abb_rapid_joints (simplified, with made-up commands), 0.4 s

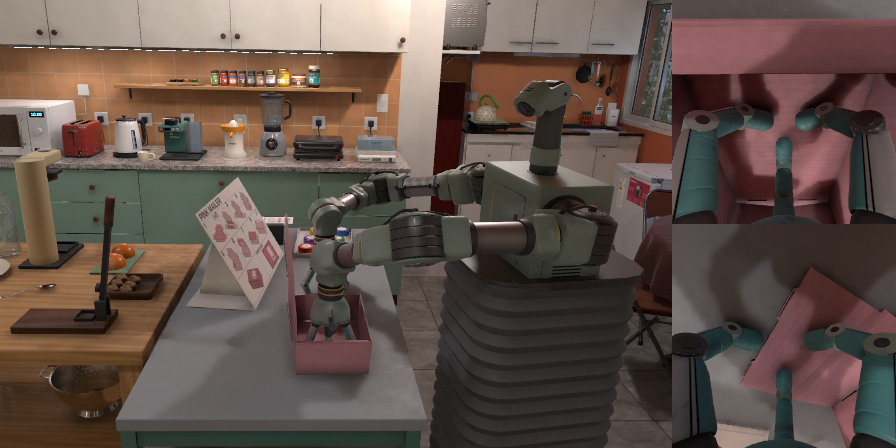R joints 71 53 -80 102 -127 96 116, 482 -269 2, 1 14 -99, 11 98 14, 44, tips 0 -30 131, 26 15 132, -26 15 132. L joints 96 11 -119 85 -102 74 73, 519 31 3, 1 0 -100, 92 40 1, 25, tips 0 21 133, 17 -10 133, -18 -10 133. Torso joints 392. Base. Camera 719 1150 693, -18 -93 -31, -98 18 2
T_ROB_R: MoveAbsJ [70.6,52.7,-80.4,102.1,-127.2,96.2,115.7], v10, fine, tool0;
T_ROB_R: g_MoveTo 44.4;
T_ROB_R: Set_thumb [0.0,-30.3,131.4];
T_ROB_R: Set_index [25.8,15.1,132.2];
T_ROB_R: Set_middle [-26.3,15.4,132.3];
T_ROB_L: MoveAbsJ [96.1,10.6,-118.9,84.6,-101.6,74.1,73.2], v10, fine, tool0;
T_ROB_L: g_MoveTo 25.0;
T_ROB_L: Set_thumb [0.0,21.0,133.0];
T_ROB_L: Set_index [17.5,-10.1,132.9];
T_ROB_L: Set_middle [-17.7,-10.2,132.8];
Set_torso [392.2];
Set_base [0.0,0.0,0.0];

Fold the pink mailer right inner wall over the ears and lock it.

T_ROB_R: MoveAbsJ [64.9,56.2,-73.2,100.9,-117.3,87.8,111.8], v80, fine, tool0;
T_ROB_R: g_MoveTo 44.3;
T_ROB_R: Set_thumb [0.0,-30.4,132.8];
T_ROB_R: Set_index [25.7,15.1,132.3];
T_ROB_R: Set_middle [-26.4,15.5,132.3];
T_ROB_L: MoveAbsJ [94.7,10.3,-119.5,83.9,-102.0,73.4,73.4], v20, fine, tool0;
T_ROB_L: g_MoveTo 37.8;
T_ROB_L: Set_thumb [0.0,22.4,134.5];
T_ROB_L: Set_index [23.5,-16.2,138.9];
T_ROB_L: Set_middle [-26.1,-12.4,137.9];
